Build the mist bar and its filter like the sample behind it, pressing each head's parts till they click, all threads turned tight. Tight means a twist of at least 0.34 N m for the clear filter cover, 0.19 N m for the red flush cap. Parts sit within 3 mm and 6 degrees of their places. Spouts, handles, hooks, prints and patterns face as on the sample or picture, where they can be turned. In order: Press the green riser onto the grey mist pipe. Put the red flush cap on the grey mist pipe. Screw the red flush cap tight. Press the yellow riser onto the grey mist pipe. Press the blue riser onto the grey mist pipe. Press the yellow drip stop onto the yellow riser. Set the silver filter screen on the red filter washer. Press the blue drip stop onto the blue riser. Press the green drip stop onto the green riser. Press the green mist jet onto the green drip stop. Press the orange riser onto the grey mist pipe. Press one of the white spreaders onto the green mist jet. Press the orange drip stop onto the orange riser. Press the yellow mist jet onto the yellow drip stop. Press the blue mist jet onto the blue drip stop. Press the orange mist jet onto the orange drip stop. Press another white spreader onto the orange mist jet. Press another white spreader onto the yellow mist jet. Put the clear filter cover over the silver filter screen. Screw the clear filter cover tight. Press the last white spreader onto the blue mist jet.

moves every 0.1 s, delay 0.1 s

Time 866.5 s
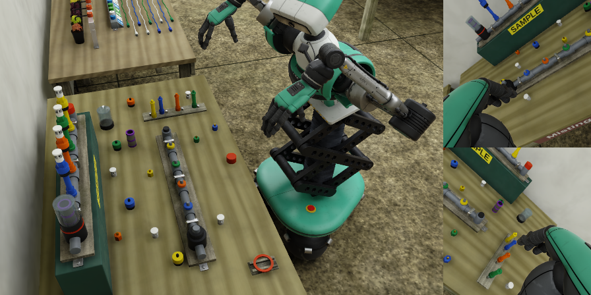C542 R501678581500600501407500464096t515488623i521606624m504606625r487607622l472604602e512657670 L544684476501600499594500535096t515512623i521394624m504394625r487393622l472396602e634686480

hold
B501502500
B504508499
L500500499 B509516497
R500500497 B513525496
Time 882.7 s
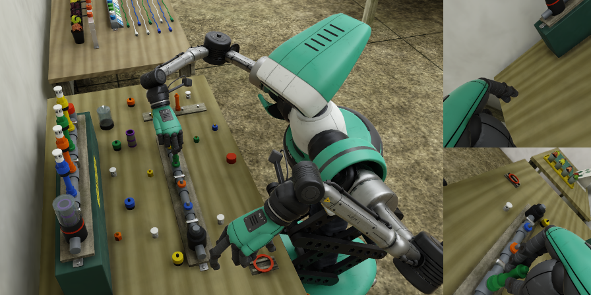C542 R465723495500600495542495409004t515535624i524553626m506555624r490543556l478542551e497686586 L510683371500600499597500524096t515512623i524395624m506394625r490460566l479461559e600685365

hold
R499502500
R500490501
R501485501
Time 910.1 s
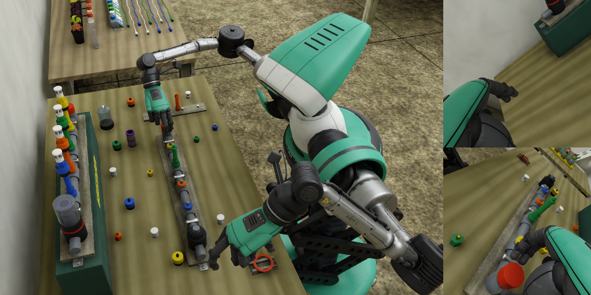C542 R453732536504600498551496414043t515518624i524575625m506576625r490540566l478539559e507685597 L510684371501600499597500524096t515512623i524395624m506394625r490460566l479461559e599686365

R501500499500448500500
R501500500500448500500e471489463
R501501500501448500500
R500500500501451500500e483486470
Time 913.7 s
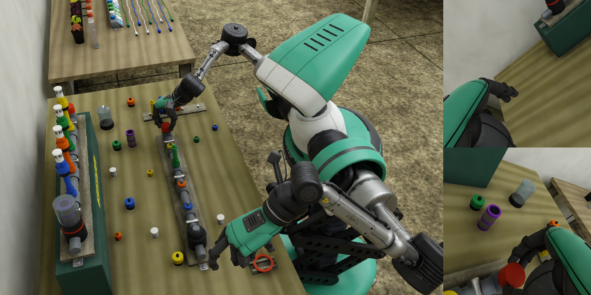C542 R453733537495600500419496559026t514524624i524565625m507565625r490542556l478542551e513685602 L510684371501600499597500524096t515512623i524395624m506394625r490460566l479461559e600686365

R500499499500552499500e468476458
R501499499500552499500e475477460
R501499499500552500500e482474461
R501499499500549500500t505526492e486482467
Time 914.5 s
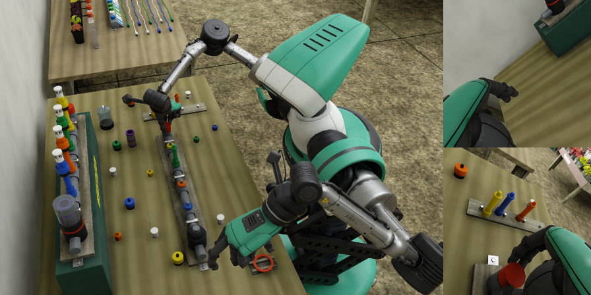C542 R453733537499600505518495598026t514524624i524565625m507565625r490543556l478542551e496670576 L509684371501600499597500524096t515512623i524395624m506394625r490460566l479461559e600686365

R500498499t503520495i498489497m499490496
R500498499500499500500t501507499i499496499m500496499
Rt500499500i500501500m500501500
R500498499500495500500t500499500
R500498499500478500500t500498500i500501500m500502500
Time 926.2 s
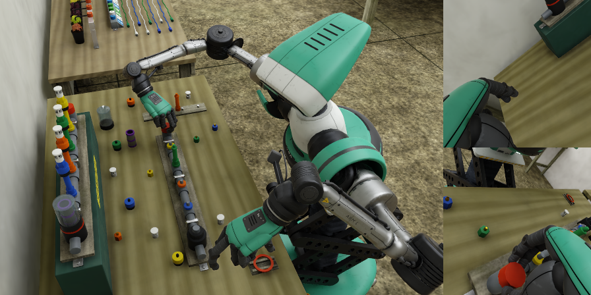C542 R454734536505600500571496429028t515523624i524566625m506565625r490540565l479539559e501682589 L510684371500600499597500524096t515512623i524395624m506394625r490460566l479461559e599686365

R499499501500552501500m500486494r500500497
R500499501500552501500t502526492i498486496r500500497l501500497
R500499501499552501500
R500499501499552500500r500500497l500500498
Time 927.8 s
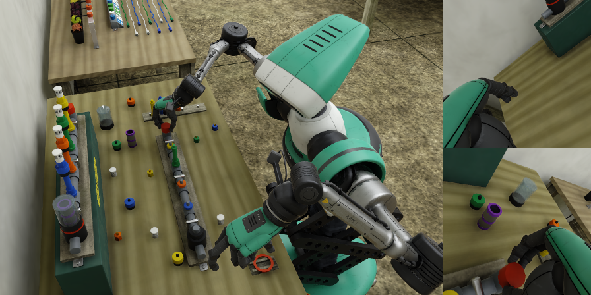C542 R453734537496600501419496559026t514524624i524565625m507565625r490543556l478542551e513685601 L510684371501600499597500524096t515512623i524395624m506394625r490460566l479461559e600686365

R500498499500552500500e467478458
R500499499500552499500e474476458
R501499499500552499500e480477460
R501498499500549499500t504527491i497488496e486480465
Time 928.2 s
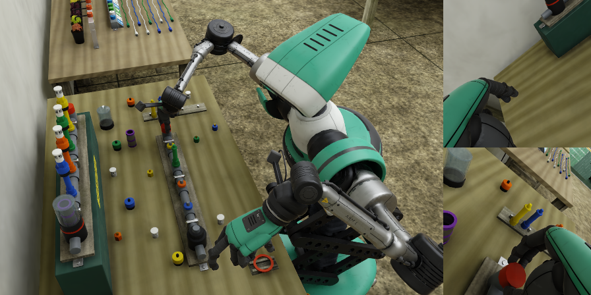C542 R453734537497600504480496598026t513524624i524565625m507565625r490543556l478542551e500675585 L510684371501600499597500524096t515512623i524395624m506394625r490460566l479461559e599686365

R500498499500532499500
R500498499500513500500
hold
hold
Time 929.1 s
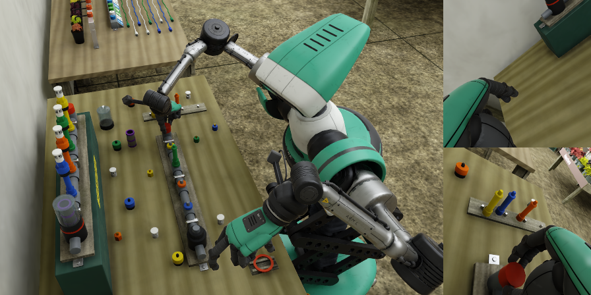C542 R453734537499600506517495598028t514523624i524567625m506567626r490543556l478542551e496670576 L510684371501600499597500524096t515512623i524395624m506394625r490460566l479461559e599686365

R500498500499462500500t500498500i499502500m500502500e514499521
R500499500500452500500t500495500i500506500m500507499r500499501l500499501
R500500500501450500500t501496500i500507500m500508499r500499502
R500500500500450500500m500507499r500498506l501498505e524524540
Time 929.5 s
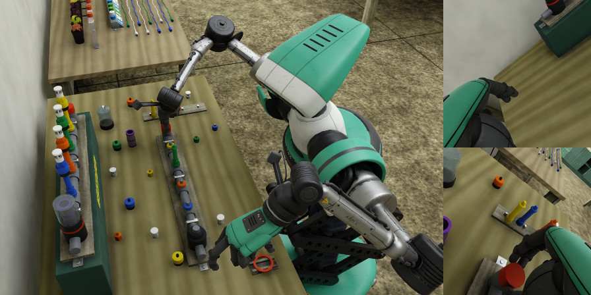C542 R453733537497600504471496596034t514521624i523570625m506570626r490543556l478542551e501670583 L510684371501600499597500524096t515512623i524395624m506394625r490460566l479461559e599686365

R500500501500451500500m500503500r500499504l500499504
R500500501500451500500m500500501r500497504l501499506e532542542
R501500501500450500500m500499500r500499505
R500501502500450500500t500501500m500499500l501499504
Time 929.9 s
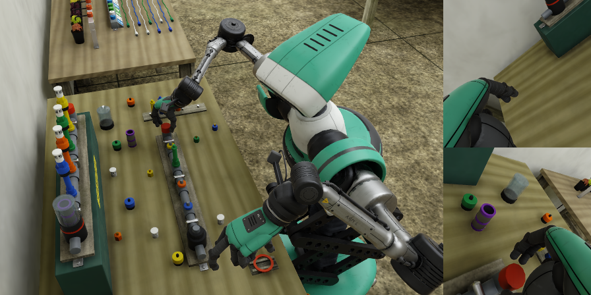C542 R453733536496600501411496545043t515518624i524575625m506576626r490540562l478540557e516687604 L510684371501600499597500524096t515512623i524395624m506394625r490460566l479461559e599686365

R500500501500450500500l500500502
R501500501499450499500r500500502l500500501
R500500501499450499500r500500501
R500501500499451500500
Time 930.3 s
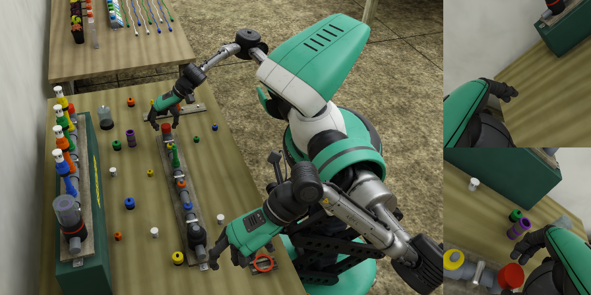C542 R453733536497600499401497483042t515519624i524575625m506575625r490540565l479539559e528696610 L510684371501600499597500524096t515512623i524395624m506394625r490460566l479461559e599686365

R500500500499451500500
R500500500499450499500
R499499499498450499500
R500500499499450499500
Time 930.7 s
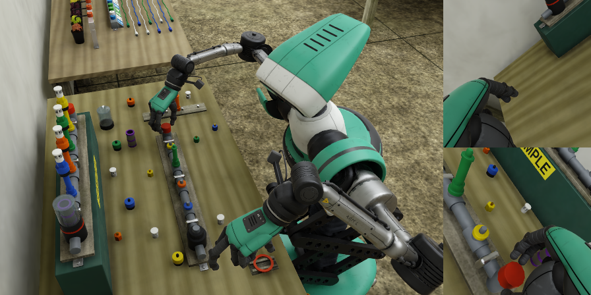C542 R453734536499600497436497423042t515519624i524575625m506575625r490540566l479539559e530698611 L510684371501600499597500524096t515512623i524395624m506394625r490460566l479461559e599686365

R500499499499453500500e471479485 Le500501500
R500499499499469500500
hold
hold
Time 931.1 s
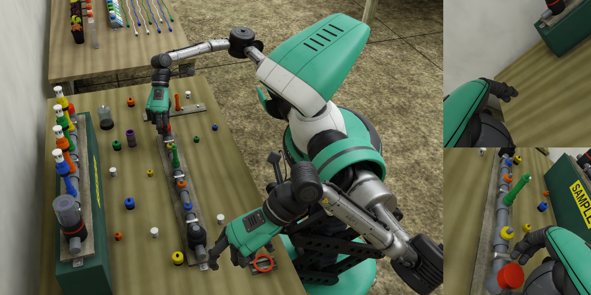C542 R453733536502600496494496400042t515519624i524575625m506575625r490540566l479539559e520691606 L510684371501600499597500524096t515512623i524395624m506394625r490460566l479461559e599686365

hold
Rt500502500i500497500m500497500
R500501500500501500500t500504500i500495500m500495500
Ri500495500m500495500
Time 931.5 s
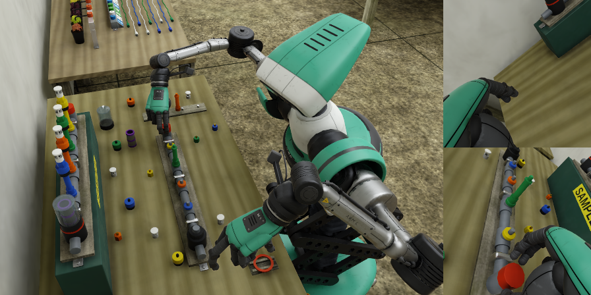C542 R453734536502600496494496400041t515519624i524575625m506575625r490540566l479539559e520691607 L510684371501600499597500524096t515512623i524395624m506394625r490460566l479461559e599686365

R500500500500501500500t500504500i500495500m500495500
R500500500500502500500t500498500i500495500m500495500
R500500500500505500500t500498500i500495500m500495500
R500500500500521500500i500495500m500495500
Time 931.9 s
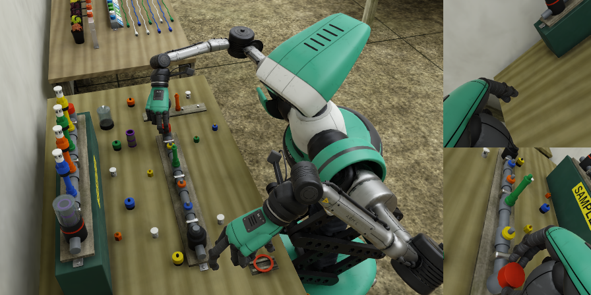C542 R453734536502600496492496400032t515521624i524568625m506568625r490540566l479539559e521691607 L510684371501600499597500524096t515512623i524395624m506394625r490460566l479461559e599686365

R500500501501540500500i500494500m500495500
R501499502500550500500t501505499i500497499m500498499
R501499502500552501500t501516497i499493498m500493497r500501498l500500498
R500500501500552501500t502526493i498488495m499488494r500500497
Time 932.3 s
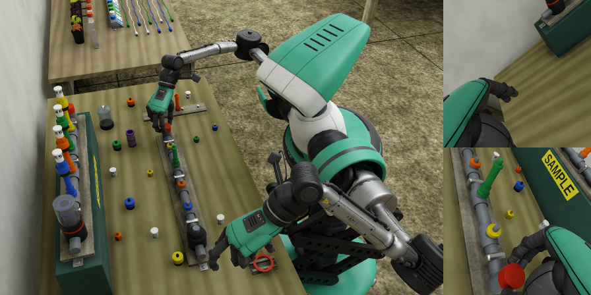C542 R453734536500600496440497420030t515521624i524565626m506567626r490540566l479539559e531698611 L510684371501600499597500524096t515512623i524395624m506394625r490460566l479461559e599686365

R500500501500549501500t502526493i498486495m499485494l501500497
R499499501500532501500t503526492i498485495m499484494r500500497
Rr500500497l501501498
R499499501500503500500t506526492l500500498
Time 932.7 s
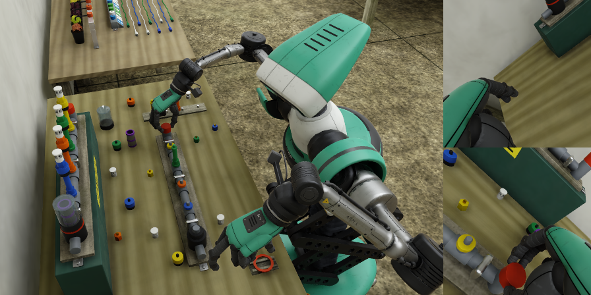C542 R453734536497600497407496463026t513524624i525564625m506566625r490540563l479539557e531698612 L510684370501600499597500524096t515512623i524395624m506394625r490460566l479461559e599686365

Rr500500497l500500498
hold
R500499501500503500500r500500497l500501498
R500499501500518500500
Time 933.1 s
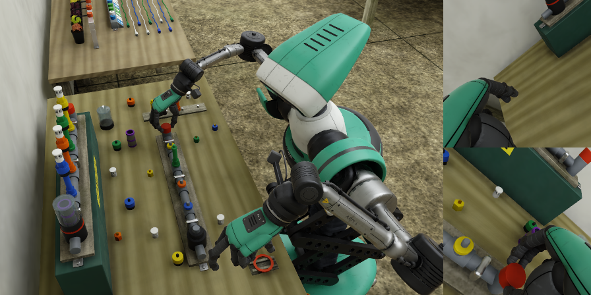C542 R453734536497600497406496465026t513524624i525563625m506566626r491540560l479540554e531698612 L510684371501600499597500524096t515512623i524395624m506394625r490460566l479461559e599686365

R500499501500534500500
R500499500500543500500t507526492r499501499l500501498e471479487
R500499501500546500500e466472481 Le502498501
R500499502500547500500t515526492i496488496m499483493r500501499
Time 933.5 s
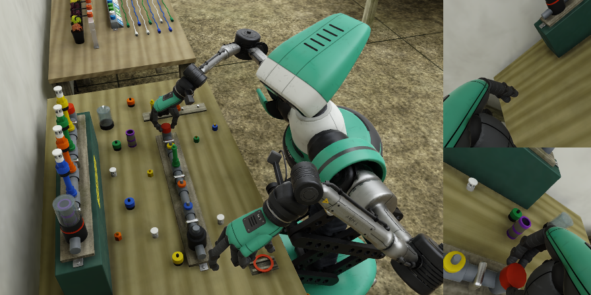C542 R453734536496600498400496504025t507525623i525562625m507566626r490540558l479541552e524693609 L510684371501600499597500524096t515512623i524395624m506394625r490460566l479461559e599686365

R501499503500544500500t520526492m498482492r500501499
R502499501500529500500t524526492
hold
R502499502t524527492r500502499
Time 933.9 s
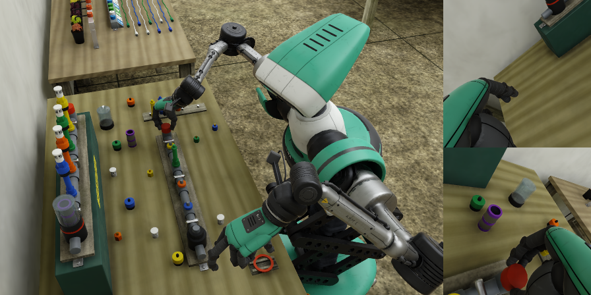C542 R453734536495600501417495556023t504526622i525561625m506567626r490541557l478541551e511684600 L509684370501600499597499524096t515512623i524395624m506394625r490460566l479461559e600685365

hold
Rt515521495i497491497m500486494r500501500
Rt506507499i499497499m500495498r500499500
Rt499500500i500501500m500501500
Rt500499500m499501500r500499500
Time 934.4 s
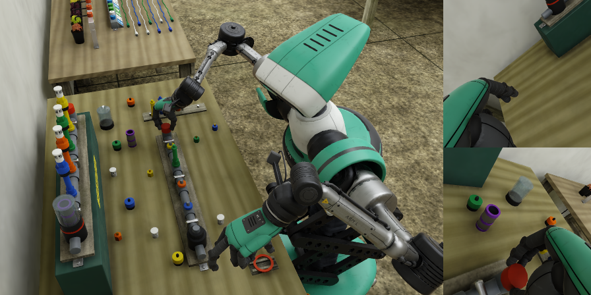C542 R453734536495600501418495556024t504525623i526561625m507568626r490542556l478541551e511684599 L510684370501600499597499524096t515512623i524395624m506394625r490460566l479461559e600685365

R502500502500502499500t501498500i500502500m499501500
Rt501498500i499502500m500502500
Rt503494500i500507499m500505499r500499502l500499501
Rt506492501i500514500m500508499l501498503
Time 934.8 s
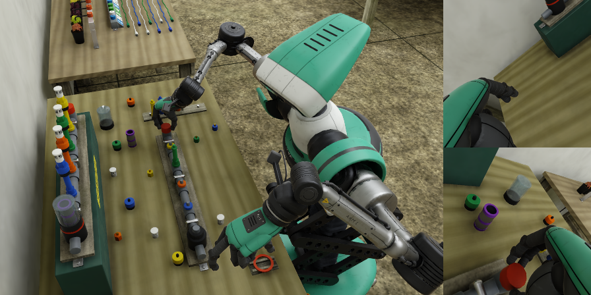C542 R453734536495600501419495558030t504523623i526565625m506570626r490542556l478541551e511683599 L510684371501600499597500524096t515512623i524395624m506394625r490460566l479461559e600685365

Rt508494501i499515499r500499506l500498505
R500500500t507497501i498508500r500499504l500499503
Rt505500501i498501500m500501500l500500502
Rr500500502l501500502
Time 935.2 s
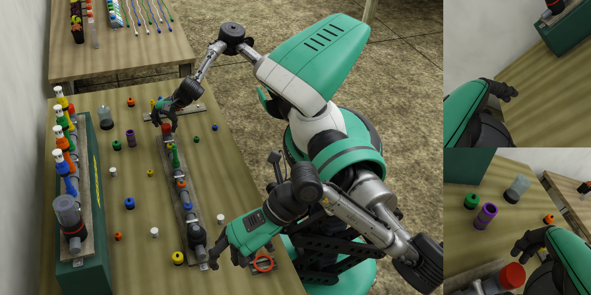C542 R453734536496600501419496558047t513516624i524579625m506577626r491540562l478539555e511683599 L510684371501600499597500524096t515512623i524395624m506394625r490460566l479461559e600685365

Rt502501501
Rt501500500r500500502l500500502
R500499500t501500500r500500502l500500502
R500498500e501497500
R500496500r500500502l500500502e502495501
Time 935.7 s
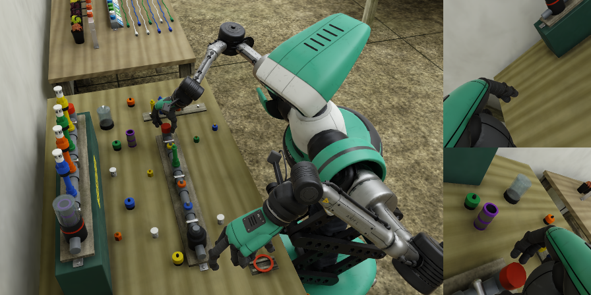C542 R453734536496600501419496558045t515517624i524577625m506577626r491540564l479539558e511683599 L510684371501600499597500524096t515512623i524395624m506394625r490460566l479461559e600685365

R501492500
R501487500
R500484500
R500483500
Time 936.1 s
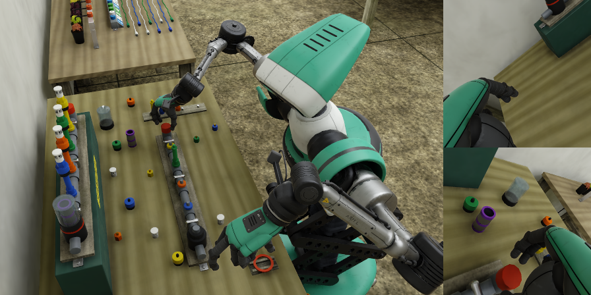C542 R453730536496600501419496558045t515517624i524577625m506577626r491540566l478539560e511682599 L510684371501600499597500524096t515512623i524395624m506394625r490460566l479461559e600685365

R500486500
R500489500
hold
hold
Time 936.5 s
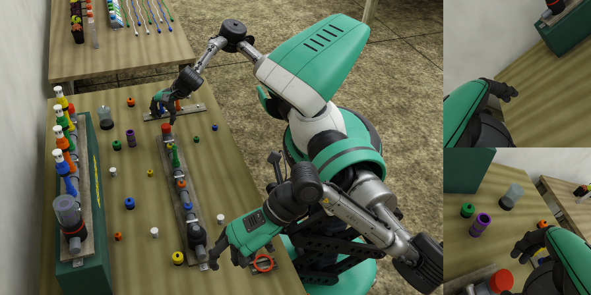C542 R453725536496600501419496558045t515517624i524577625m506577626r491540566l478539560e511680599 L510684371501600499597500524096t515512623i524395624m506394625r490460566l479461559e600685365

R500499500
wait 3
R499498504500493500500t500505500i500496500m500495500
R497497508500486500500
R497496510500482500500i500496500m500495500
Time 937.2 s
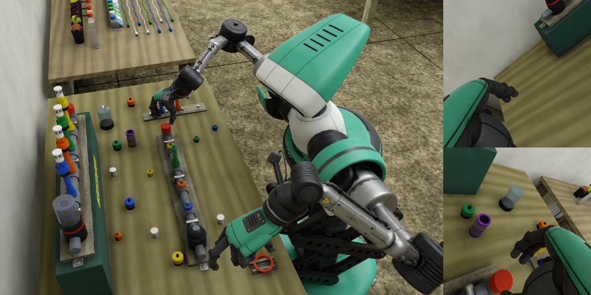C542 R453724537496600501415496553042t515519624i524575625m506575626r491540566l478539560e514683601 L510684371501600499597500524096t515512623i524395624m506394625r490460566l479461559e600685365

R496496510500482500500t500503499i499499500m500498499
R496496510500481500500t501511498i499495499m500494498r499501498l501500498
R496497510500481500500t500501500i499500500m500499500r499500500l501500500
R496498510500481500500t501507499i500497500m500496499r500500499l500500499
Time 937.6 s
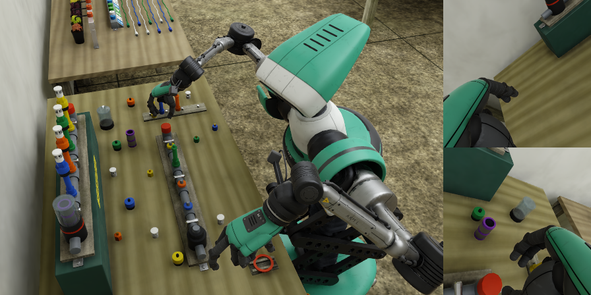C542 R451723541496600500405496531033t515524624i523572625m506571625r490540565l478539559e520688606 L510684371501600499597500524096t515512623i524395624m506394625r490460566l479461559e600685365

R496498510500481500500t500495501i501501501m500503501r500500502l500500501
R496498510500481500500t500496501r500500501
R496498510500481500500
R496498510500481500500
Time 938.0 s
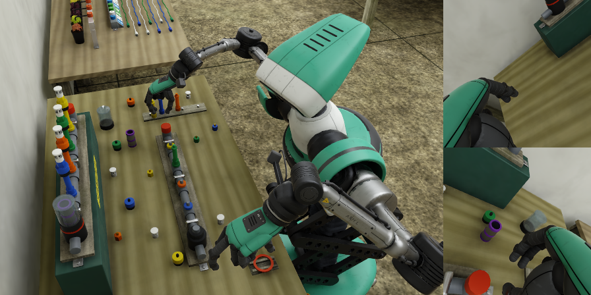C542 R449722545497600499400497501033t515524624i524571625m506571625r490540566l479539559e528695611 L510684371501600499597500524096t515512623i524395624m506394625r490460566l479461559e600685365

R496498510500481500500
R496498510500481500500
R496498510500481501500
R496499509500481501500
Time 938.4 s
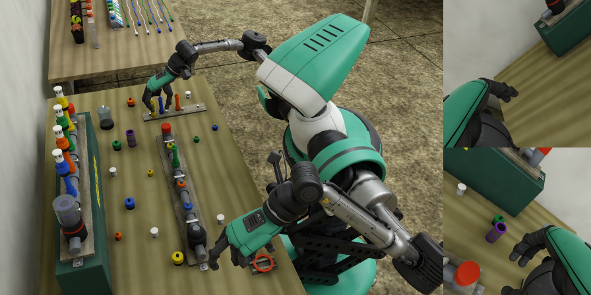C542 R448721549497600498403497477034t515522625i524572625m506572625r490540566l479539560e532698612 L510684371501600499597500524096t515512623i524395624m506394625r490460566l479461559e600685365

R496500509500481500500
R496499510500481500500
R496499510500480500500
R496499510500480500500
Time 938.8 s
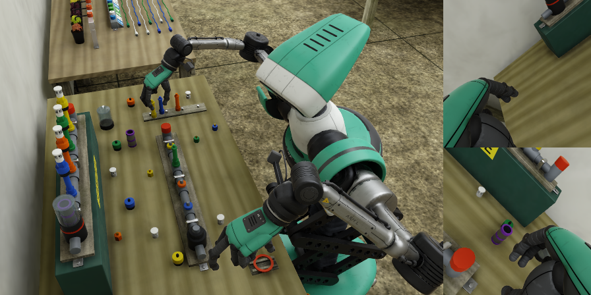C542 R446721552498600497413497451034t515522625i524572625m506572625r490540566l479539560e533699612 L510684371501600499597500524096t515512623i524395624m506394625r490460566l479461559e600685365

R496500509500481500500
R496500509500481500500
R496500509501481500500
R496500510501481500500
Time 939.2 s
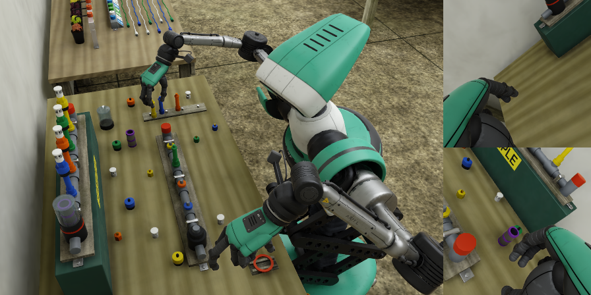C542 R444721556499600497430497429034t515522625i524572625m506572625r490540566l479539560e532698612 L510684371501600499597500524096t515512623i524395624m506394625r490460566l479461559e600685365

R495501509500481501500
R495501509500481500500
R496501509500481500500
R496501510500481500500
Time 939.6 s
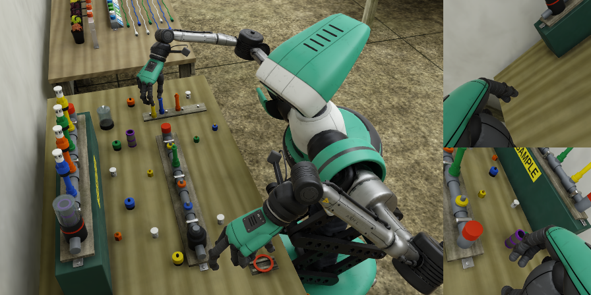C542 R442722560499600497452497412034t515522625i524572625m506572625r490540566l479539560e528695610 L510684371501600499597500524096t515512623i524395624m506394625r490460566l479461559e600685365

R496501510500481500500
R496501509500481500500e485489490
R496502509500481501500e484488489
R496502509501481501500e483488489
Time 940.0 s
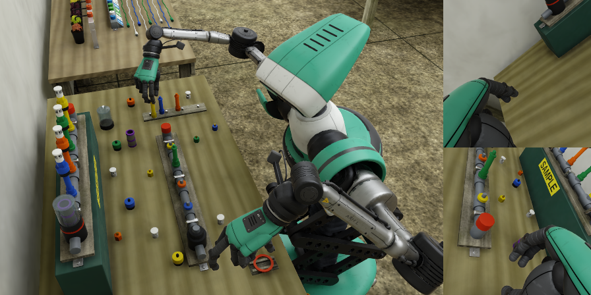C542 R441722564501600496478496402034t515522625i524572625m506572625r490540566l479539560e521691607 L510684371501600499597500524096t515512623i524395624m506394625r490460566l479461559e600686365

R496503509501481500500
R495503509500481500500
R496503509500481500500
R497503508500483500500
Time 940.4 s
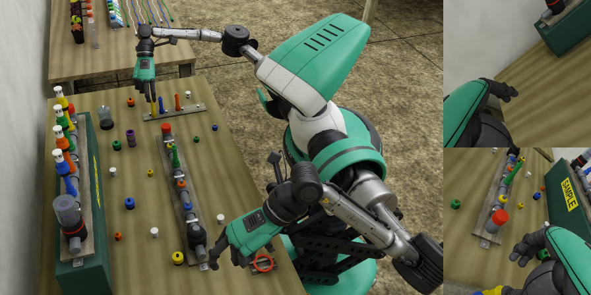C542 R439724569501600496509496400034t515522625i524572625m506572625r490540566l479539560e512687601 L510684371501600499597500524096t515512623i524395624m506394625r490460566l479461559e600686365

R497502506500486500500
R498502504501492500500
R500500501501497500500
R501500500
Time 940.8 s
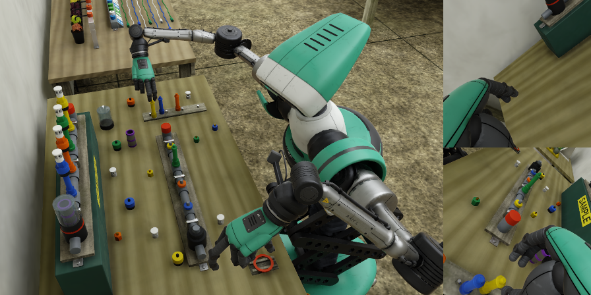C542 R438724571502600497525496403034t515522625i524572625m506572625r490540566l479539560e508686598 L510684371501600499597500524096t515512623i524395624m506394625r490460566l479461559e600685365

hold
R500502500t500504500i500497500m500497500
R500510501t500506500i500495500m500495500
R500519501i500495500
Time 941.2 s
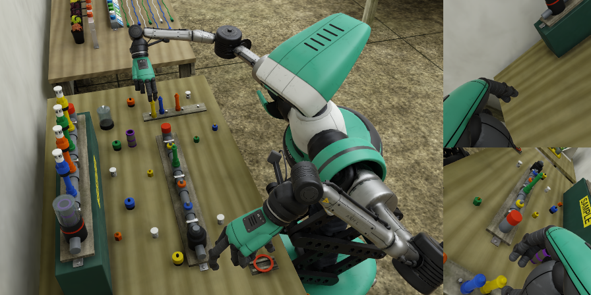C542 R438725571502600497526497403031t515524625i524570625m506571625r490540566l479539560e508687598 L510684371501600499597500524096t515512623i524395624m506394625r490460566l479461559e600685365

R500525501t500505500i500495500m500495500
R500524500t500505500i500495500m500495500e502504503
R500518500i500495500m500495500
R500511500t500504500i500494500m501495500
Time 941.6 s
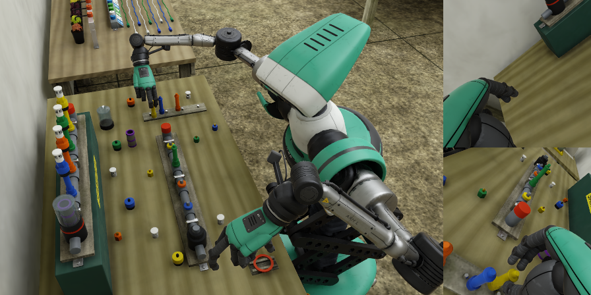C542 R438734571502600497526497403020t515530625i524565626m506565625r490540566l479539560e509688599 L510684371501600499597500524096t515512623i524395624m506394625r490460566l479461559e600685365

R500505500t500505500i500494500m501495500
R500502500t500505500i500494500m500495500
Rt500505500i500494500m500495500
Rt499500500i499494500m500499500
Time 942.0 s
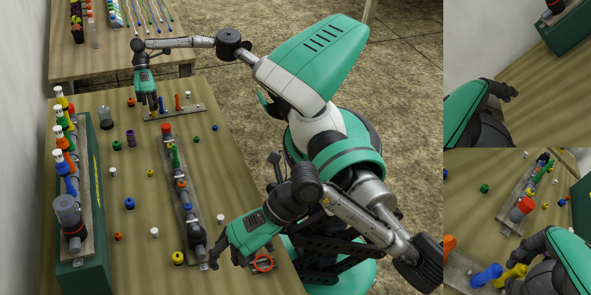C542 R438737571502600497526497403009t516534625i524558626m507559626r490540566l479539560e509689599 L510684371501600499597500524096t515512623i524395624m506394625r490460566l479461559e600685365

Rt500506498i499497499m500498499
Rt501514495i498496497m499495497r500500498l500500498
Rt502520493i498494497m499493497r500500497l501500497
Rt502515495i499494497m500494497
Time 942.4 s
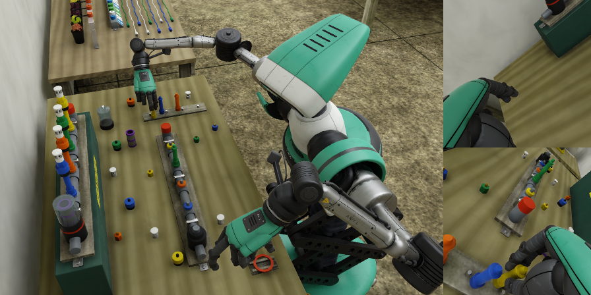C542 R438737571502600497526497403007t515535625i524556626m506558625r490540566l479539559e509689599 L510684371501600499597500524096t515512623i524395624m506394625r490460566l479461559e600685365

R501498500i499493497r500500497l501501497
R501490499i498492497m500493497r500500497
R502482496l500500498
R505475487500501500500t501515495r500500497l500500498
